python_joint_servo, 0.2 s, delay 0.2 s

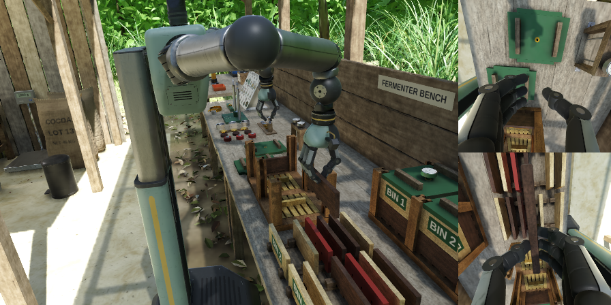R joints 114 67 -121 120 -81 5 -45, 413 -368 276, -6 -3 -100, -99 -10 6, 8, tips 0 -14 144, 23 11 146, 0 11 146, -23 12 146. L joints 110 77 -126 115 -73 -4 -48, 405 432 219, 0 1 -100, 99 10 0, 24, tips 0 22 145, 23 -20 147, 0 -20 147, -23 -20 147. Torso joints 841. Base. Camera 152 -1165 690, 2 93 -38, 99 -6 -8
right.servo_j([1.982, 1.170, -2.111, 2.095, -1.414, 0.083, -0.785])
right.gripper.move(0.008)
right.move_thumb(0.000, -0.014, 0.144)
right.move_index(0.023, 0.011, 0.146)
right.move_middle(0.000, 0.011, 0.146)
right.move_ring(-0.023, 0.012, 0.146)
left.servo_j([1.923, 1.352, -2.201, 2.012, -1.282, -0.062, -0.838])
left.gripper.move(0.024)
left.move_thumb(0.000, 0.022, 0.145)
left.move_index(0.023, -0.020, 0.147)
left.move_middle(0.000, -0.020, 0.147)
left.move_ring(-0.023, -0.020, 0.147)
torso.move(0.841)
base.move(0.000, 0.000, 0.000)

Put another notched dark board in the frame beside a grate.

right.servo_j([2.062, 0.878, -2.155, 2.156, -1.294, 0.191, -0.466])
right.gripper.move(0.000)
right.move_thumb(0.000, 0.014, 0.128)
right.move_index(0.023, -0.005, 0.139)
right.move_middle(0.000, -0.004, 0.140)
right.move_ring(-0.023, -0.004, 0.139)
left.servo_j([1.921, 1.353, -2.202, 2.012, -1.279, -0.064, -0.839])
left.move_index(0.023, -0.021, 0.147)
left.move_middle(0.000, -0.021, 0.147)
left.move_ring(-0.023, -0.021, 0.147)
